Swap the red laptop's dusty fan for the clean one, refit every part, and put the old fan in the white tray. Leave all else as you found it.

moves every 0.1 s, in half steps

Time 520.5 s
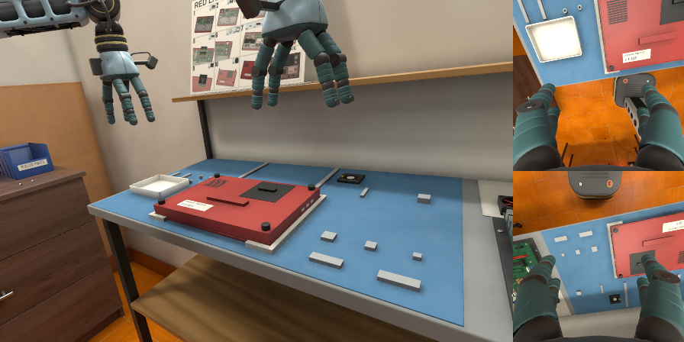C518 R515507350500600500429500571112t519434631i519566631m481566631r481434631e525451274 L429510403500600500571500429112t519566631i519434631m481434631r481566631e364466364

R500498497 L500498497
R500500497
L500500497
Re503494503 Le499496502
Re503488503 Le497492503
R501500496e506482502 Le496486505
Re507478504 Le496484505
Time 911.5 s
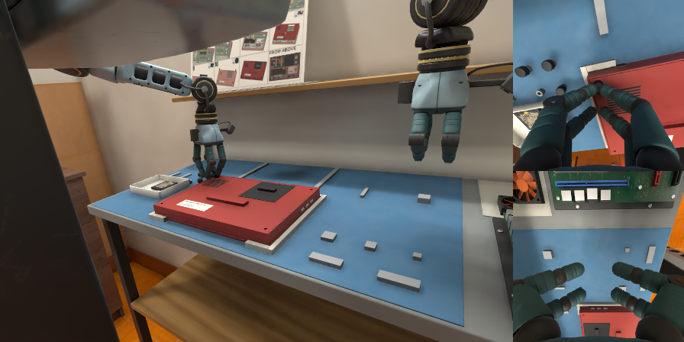C518 R565536350500600501443500418030t519477609i519523609m481523609r481477609e593457283 L463555433493600494567500426002t518509631i519491631m481490631r481510631e399471414

L497494497t501515501i500486501
L497486500t500515500i500485501
L496476502499498502500t500503500i500492500
L484472507496480502500t500497500i500500499
L468474518491456505500i500503500
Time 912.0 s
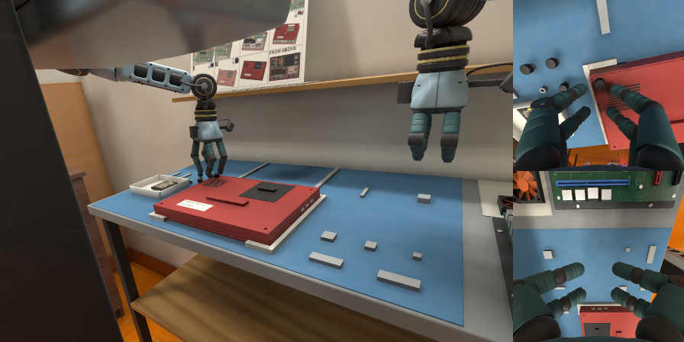C518 R565536350500600501443500418030t519477609i519523609m481523609r481477609e593457282 L462552433492599492569500428029t519522631i519477631m481481631r481519631e398470414

L444482534485426509500
L431494544480408512500i500502500
L438512538483422512500
L458526523488448508500i500501500
L480524509
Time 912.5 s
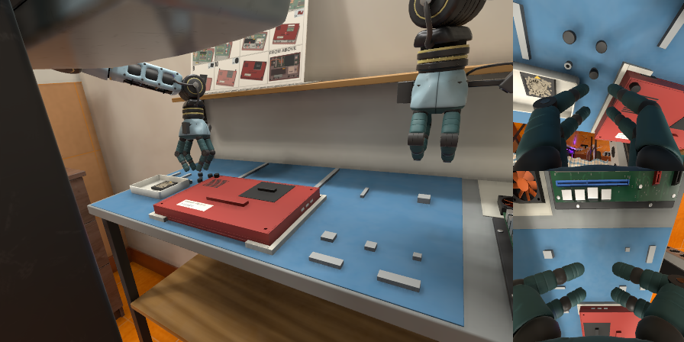C518 R565536350500600501443500418030t519477609i519523609m481523609r481477609e593457282 L451552440494597477595499470024t519520631i519480631m481480631r481519631e396469413

hold
hold
hold
hold
L498512499e506496505
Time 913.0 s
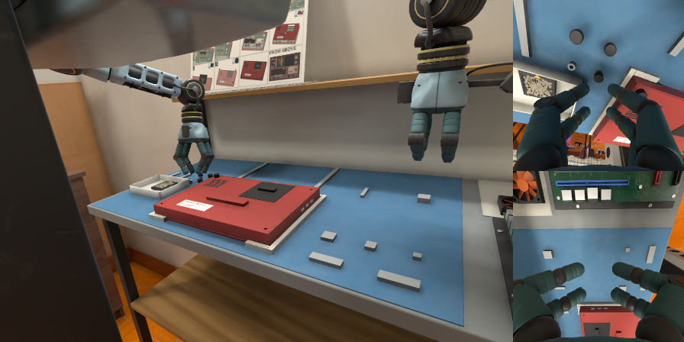C518 R565536350500600501443500418030t519477609i519523609m481523609r481477609e593457282 L450554440494597476596500474023t519520631i519480631m481480631r481519631e396469413

L498522496502498501500e509502505
L500532497
L500536497
L500532497
L500524497
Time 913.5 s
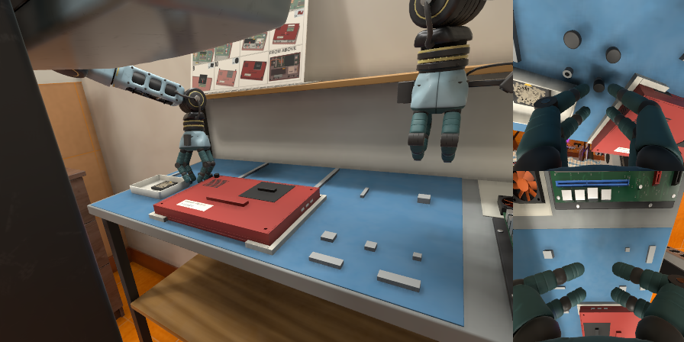C518 R565536350500600501443500418030t519477609i519523609m481523609r481477609e593457282 L450561440493597477597501475023t519520631i519480631m481480631r481519631e398471414

hold
hold
L498500499
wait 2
Lt500494500i500505500m500505500r500494500
hold
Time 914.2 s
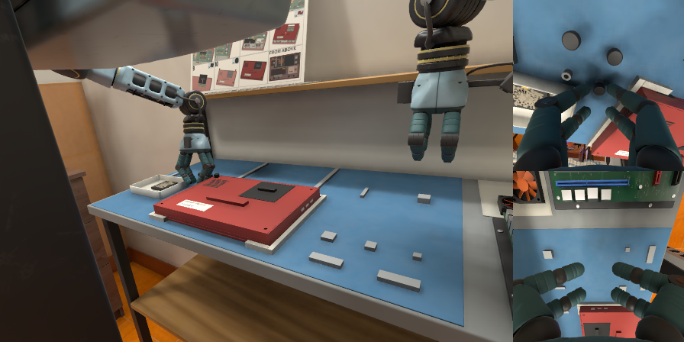C518 R565536350500600501443500418030t519477609i519523609m481523609r481477609e593457282 L450562440493597477597501475021t519519632i519481631m481481631r481518631e398472414

Lt500494500i500505500m500505500
Lt500494500i500505500m500505500r500494500
Lt500499500i500506500m500505500r500494500
Lt500500499i500501500m500505500r500494500
Li500500499m500505500r500494500
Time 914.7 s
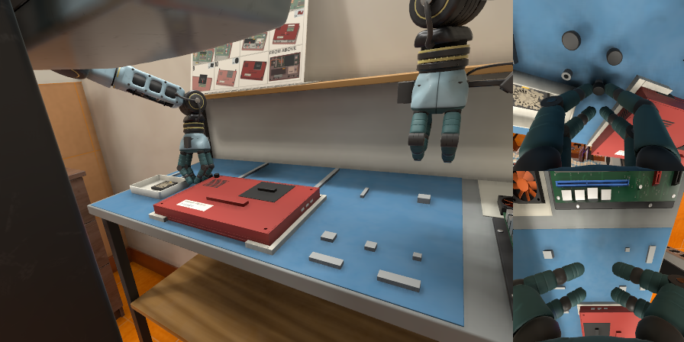C518 R565536350500600501443500418030t519477609i519523609m481523609r481477609e593457282 L450562440493597477597501475013t519515632i519486632m481489631r481509631e398471414

Lm500505500r500495500
Lm500505500
Lt500496499i500507498m500504498r500495498
Lt500491497i500515495m500511494r500488494
Lt500487494i500521491m500517490r500482489
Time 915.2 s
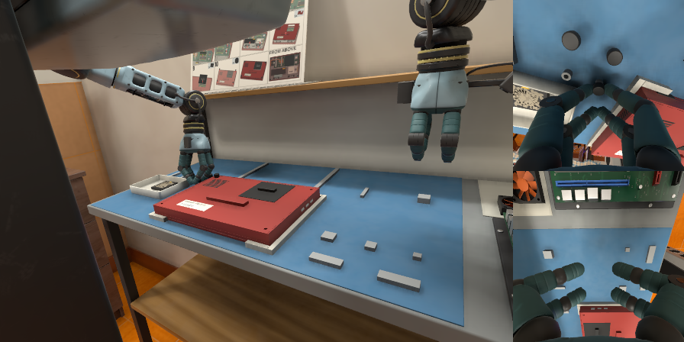C518 R565536350500600501443500418030t519477609i519523609m481523609r481477609e593457282 L450562440493597477597501475011t519514631i519487631m481493631r481505631e398472414

Lt500487494i500520491m500517490r500482489
Li500520491m500517491
hold
hold
L500486497
L500470497
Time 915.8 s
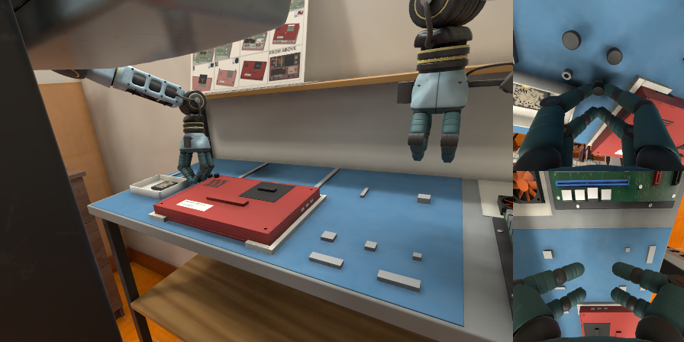C518 R565536350500600501443500418030t519477609i519523609m481523609r481477609e593457282 L450561440493597477597501475010t519513630i519487631m481494630r481504630e398471414

L500446497
L498430493
L492424468
L484428438
L476448406
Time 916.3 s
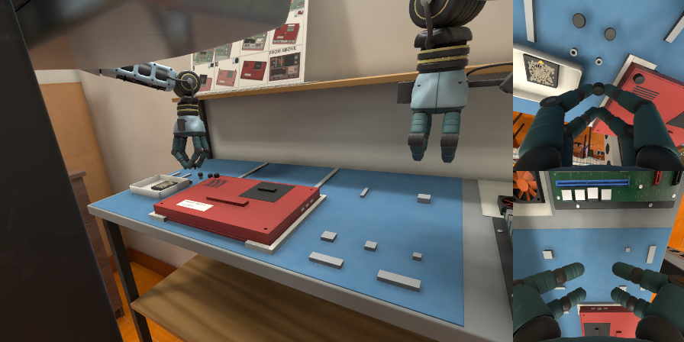C518 R565536350500600500443500418030t519477609i519523609m481523609r481477609e593457282 L449549436494597478597501475010t519513630i519487631m481494630r481504630e392466412

L468468384
L466484374
L464494370
L465500368
L465504368
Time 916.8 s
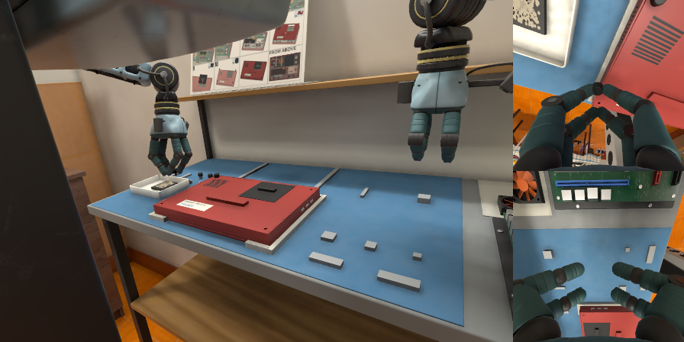C518 R565536350500600500443500418030t519477609i519523609m481523609r481477609e593457282 L443545413493597478597501474007t519511630i519489631m481494630r481504630e380459403

L467508375
L473512388
L480520420
L488528454
L494524479
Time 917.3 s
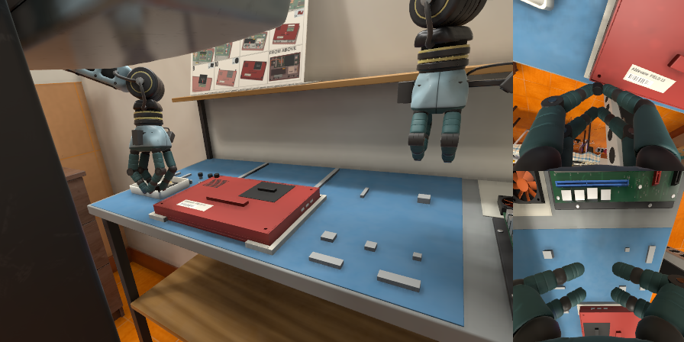C518 R565536350500600501443500418030t519477609i519523609m481523609r481477609e593457283 L438548393493597478597501475007t519511630i519489631m481494630r481504630e375456399

hold
hold
L500500497
hold
hold
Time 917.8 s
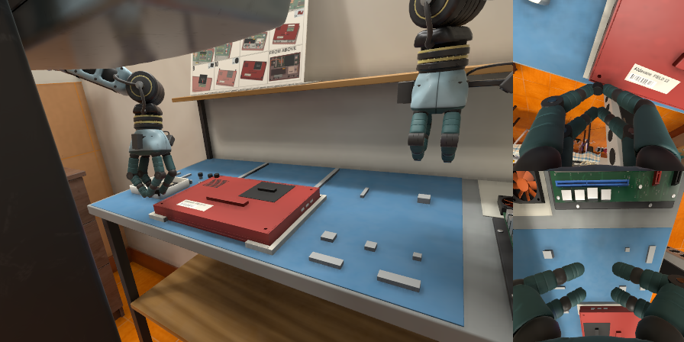C518 R565536350500600501443500418030t519477609i519523609m481523609r481477609e593457282 L437550392493597477597501475007t519512630i519488631m481494630r481504630e375457399

L501514498498500499500
L504528498
L504532498
L501526498
hold
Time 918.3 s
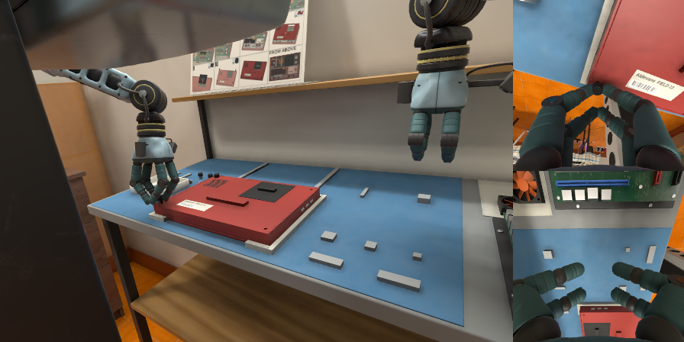C518 R565536350500600501443500418030t519477609i519523609m481523609r481477609e593457282 L438555392494597476597500475007t519511630i519489631m481494630r481504630e377460400

L498506499
hold
hold
Lt500492497i500514493m500513493r500487493
L500500497t500497499i500505498m500505498r500495498
L500502497t500501500i500499500m500499500r500501500
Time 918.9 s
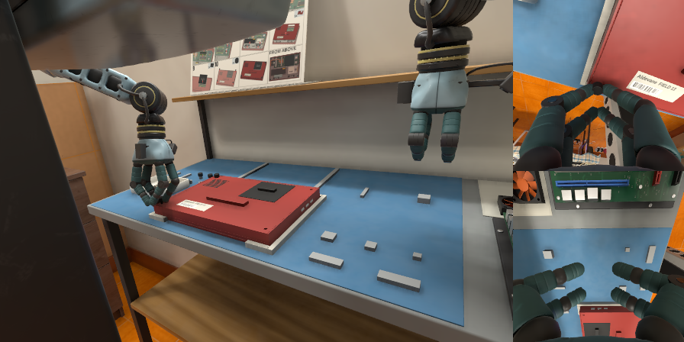C518 R565536350500600501443500418030t519477609i519523609m481523609r481477609e593457282 L438555392494597476597500475007t519512630i519489631m481494630r481505630e377460401

Lt500503500i500497500m500497500r500503500
Lt500505500i500495500m500495500r500505500
Lt500507500i500493500m500491500r500511500
Li500492500
Lt500501501i500492501
